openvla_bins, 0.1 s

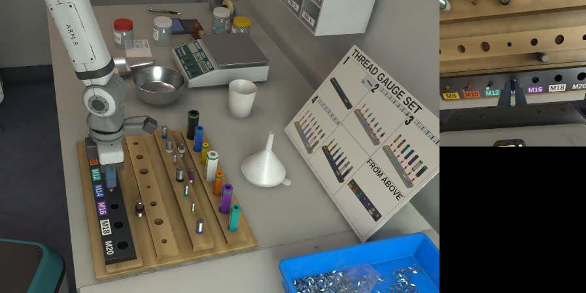R -241 72 1012, -10 77 63, 31 63 -71, 8. Base. Camera 782, 10 -77 -63

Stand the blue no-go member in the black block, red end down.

128 129 129 128 128 128 0 128 128 128
